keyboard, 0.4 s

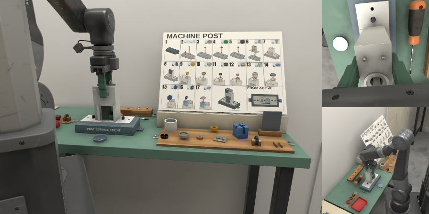R -184 171 756, 0 100 0, 14 0 99, 44. Camera 303, 0 28 96, 100 1 0

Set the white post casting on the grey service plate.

> r1 z10
